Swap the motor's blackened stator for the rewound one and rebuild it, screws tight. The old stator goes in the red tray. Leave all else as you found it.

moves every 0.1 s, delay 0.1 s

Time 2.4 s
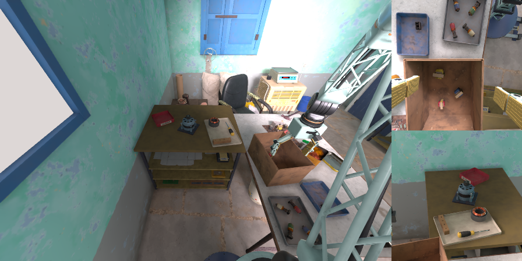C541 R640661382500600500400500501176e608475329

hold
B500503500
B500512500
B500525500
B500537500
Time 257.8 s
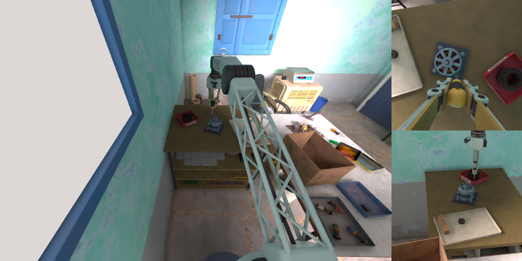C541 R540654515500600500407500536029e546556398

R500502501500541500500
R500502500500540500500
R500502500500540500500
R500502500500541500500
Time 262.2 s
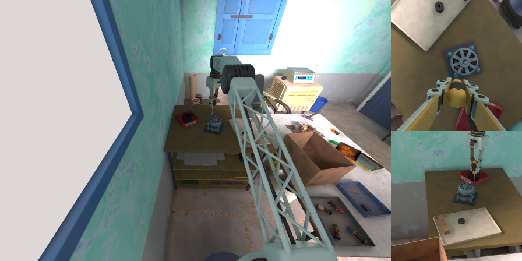C541 R540653515500600500431500428029e546556398

R500500501500459500500
R500500500500459500500
R500500500500459500500
R500501500500464500500
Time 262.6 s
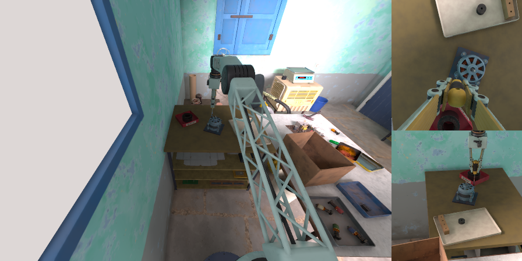C541 R540654515500600500486500401029e546556398

R500504501500474500500
R500505500500484500500
R500503500500493500500
R500502500
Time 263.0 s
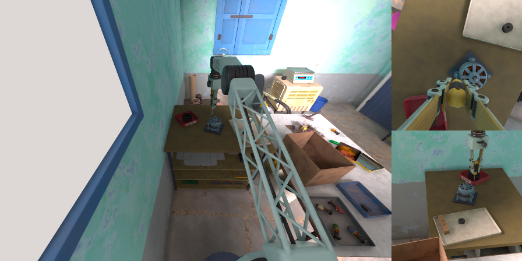C541 R540655515500600500527500404030e546556398

hold
hold
R500502500500517500500
R500502500500534500500
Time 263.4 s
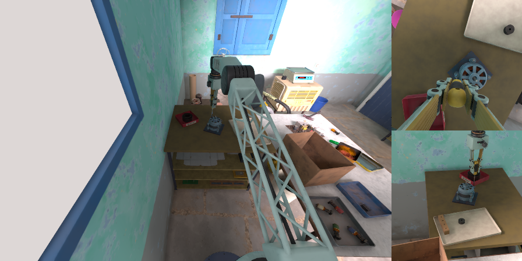C541 R540655515500600500528500404029e546557398

R500502499500541500500
R500502499500541500500
R500502500500542500500
R500502500500542500500
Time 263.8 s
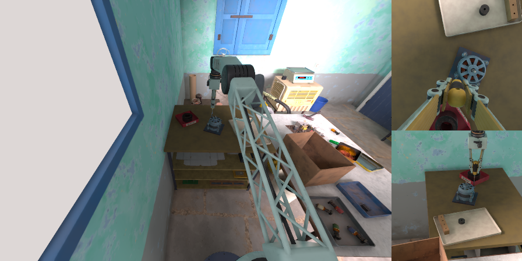C541 R540655515501600500474500403029e546556398

R500502500500541500500
R500502500500541500500
R500502500500542500500
R500502500500542500500
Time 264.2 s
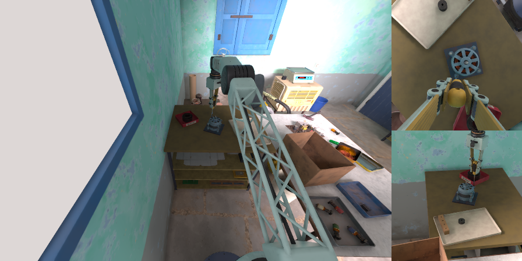C541 R540655515501600500424500435029e546557398

R500502500500541500500
R500502500500541500500
R500502499500541500500
R500502500500541500500
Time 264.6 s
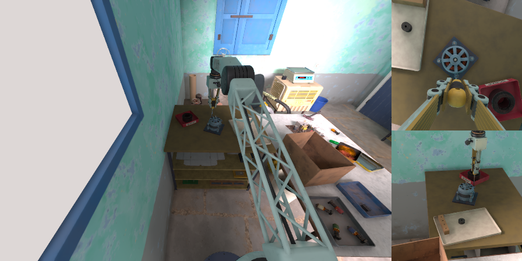C541 R540655515500600500400500491029e546557398

R500502500500541500500
R500502500500541500500
R500502500500541500500
R500502501500540500500
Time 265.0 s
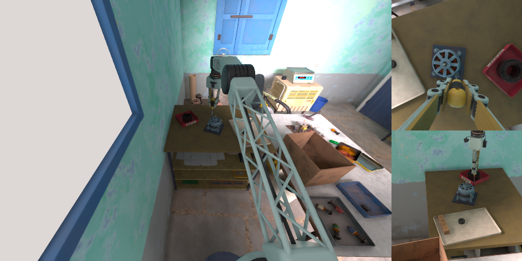C541 R540655515500600500414500550029e546556398

R500502500500540500500
R500502500500541500500
R500502501500541500500
R500502500500540500500
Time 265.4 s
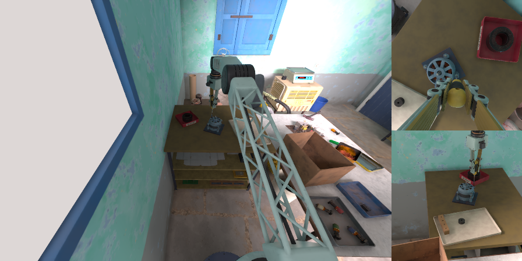C541 R540655515500600500458500591029e546556398

R500502500500540500500
R500502500500541500500
R500502501500541500500
R500502501500541500500
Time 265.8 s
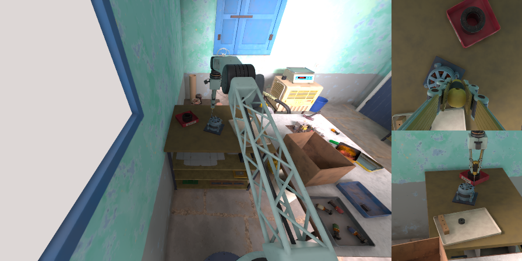C541 R540655515500600500517500599029e546555398

R500502501500540500500
R500502500500540500500
R500502500500541500500
R500502500500541500500
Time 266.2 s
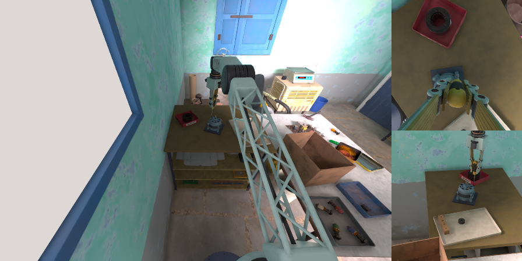C541 R540655516500600500570500571029e546556398

R500502500500537500500
R500502500500525500500
R500501500500512500500
R500498500500500500500
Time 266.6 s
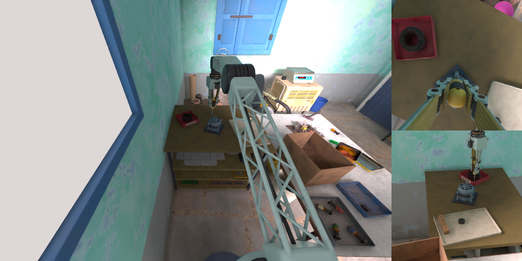C541 R540655516500600501596500527029e546555398

R500496500500490500500
R500495500500475500500
R500496500499464500500
R500498500499460500500
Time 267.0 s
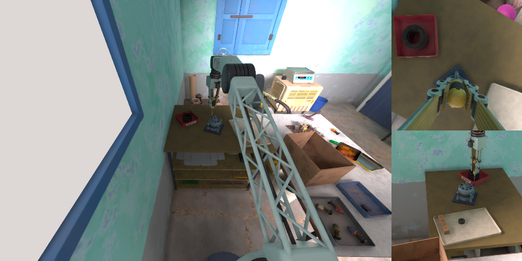C541 R540654515500600501591500542029e546555398

R500500500500459500500
R499500500500459500500
R499499500500460500500
R500501500500460500500
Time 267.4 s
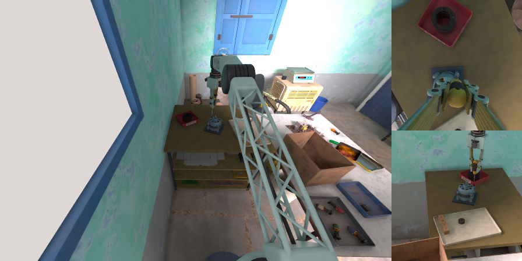C541 R540653515500600500551500586029e546556398

R500501499500460500500
R500500499500460500500
R500500500500459500500
R500500500500460500500
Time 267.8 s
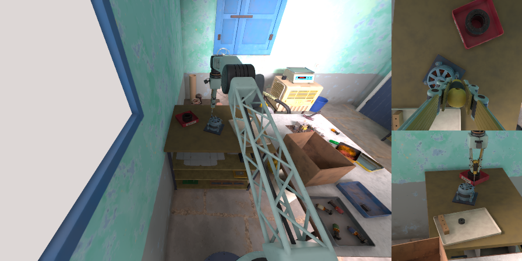C541 R540653515500600500493500600029e546555398

R501500500500460500500
R501500499500460500500
R500500499500459500500
R500500500500459500500
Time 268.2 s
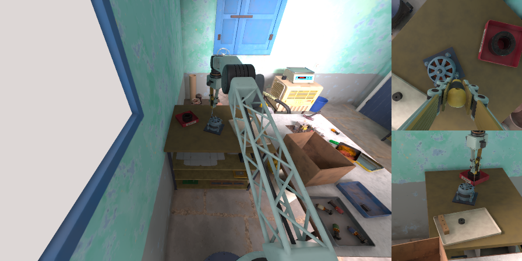C541 R540654515500600500437500578029e547555398

R500500500500460500500
R500500500500460500500
R500500500500459500500
R501500500500459499500
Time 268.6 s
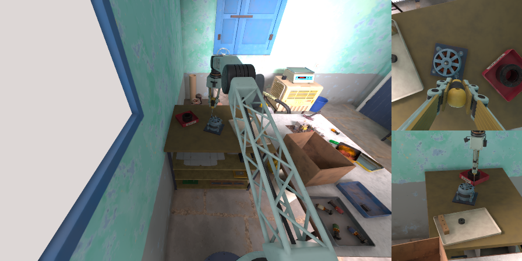C541 R540654515500600500404500528029e547556398

R501502500500466499500
R500504500500475500500
R500505500500485500500
R500503500500493500500
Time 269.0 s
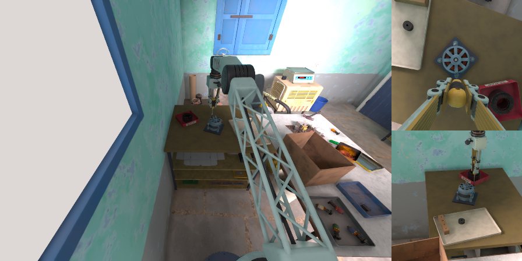C541 R540654515500600500403500478029e546556398

hold
hold
R500502500500518500500
R500502500500535500500
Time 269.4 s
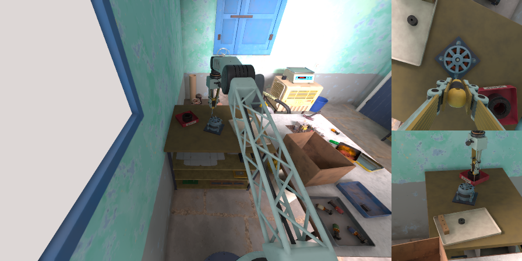C541 R540655515500600500404500471029e546556398

R500502500500542500500
R500502500500543500500
R500502500500543500500
R500502500500543500500
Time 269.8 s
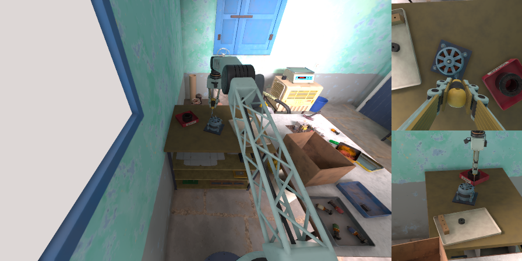C541 R540655515500600500404500527029e546556398

R500502500500543500500
R500502500500542500500
R500502501500542500500
R500502500500543500500
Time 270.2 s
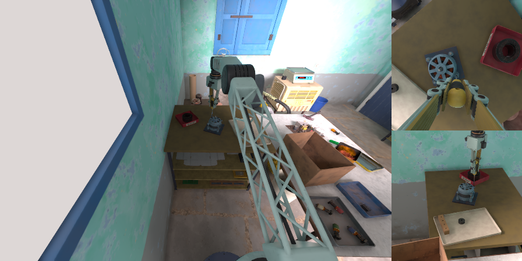C541 R540655515500600500438500578029e546556398

R500502500500543500500
R500502500500542500500
R500502501500542500500
R500502501500543500500
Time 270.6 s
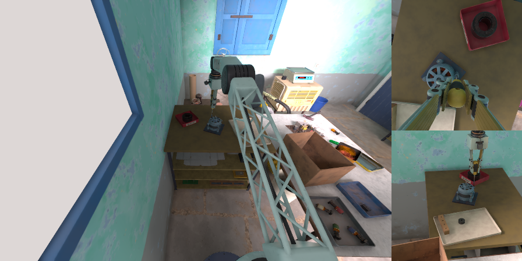C541 R540655515500600500495500600029e546556398

R500502501500543500500
R500502500500542500500
R500502500500542500500
R500502500500542500500
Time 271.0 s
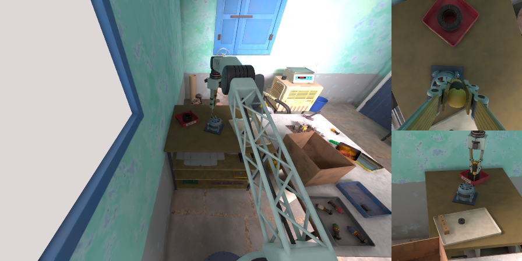C541 R540655516500600500555500584029e546556398

R500502500500543500500
R500502500500540500500
R500502500500529500500
R500501500500516500500
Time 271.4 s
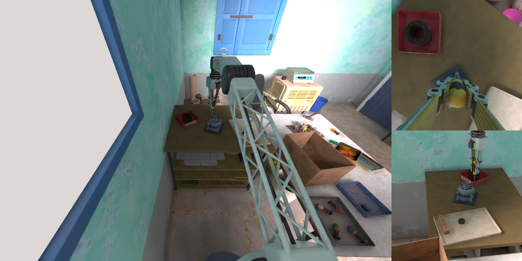C541 R540655515500600500593500537029e546556398

R500499500500503500500
R500496500500493500500
R500495500500478500500
R500496500500466500500
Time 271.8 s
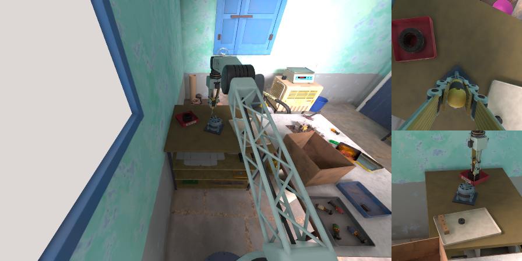C541 R540654515500600500596500530029e546556398

R500499500500460500500
R500499500500459500500
R500499500500459500500
R500500500500460500500
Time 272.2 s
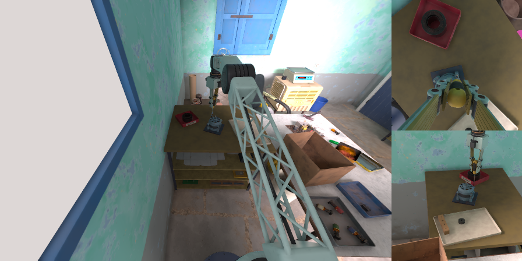C541 R540653515500600501565500576029e546555398

R500500499500460500500
R500500499500460500500
R500500500500459500500
R500500500500459500500
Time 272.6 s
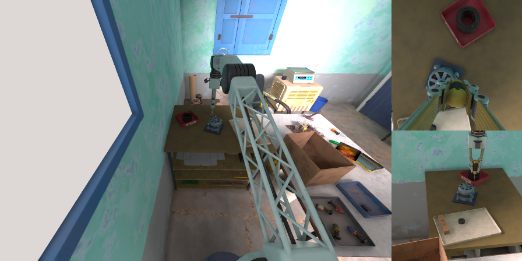C541 R540653515500600500510500599029e547555398

R500500500500459500500
R500500499500460499500
R500500500500459499500
R500499500500459500500
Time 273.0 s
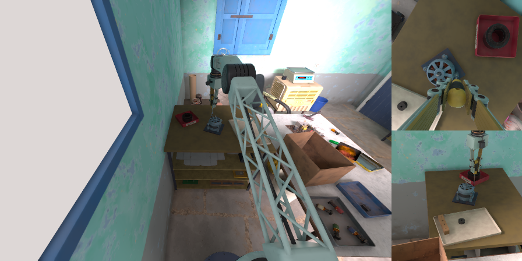C541 R540654515500600500451500587029e546555398

R500499500499459500500
R500500499500459500500
R500501500500460500500
R501500500500460500500
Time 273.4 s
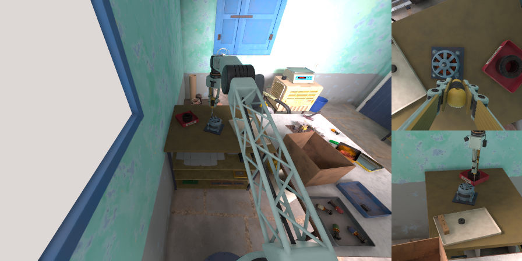C541 R540654515500600500410500543029e546555398

R501501500500459500500
R500500499500459500500
R500499500500459500500
R500500501500459500500
